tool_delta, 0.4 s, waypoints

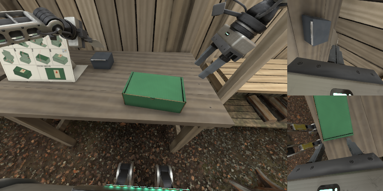R 204 190 299, -40 91 8, 19 0 98, 72. L -299 192 579, 11 54 84, 2 -84 54, 0. Base. Head 3 48. Camera 1208, 0 75 66, 100 0 0

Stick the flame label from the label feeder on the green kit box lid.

R500499500500500500500 L500500499500500500499 B440500500 E500499
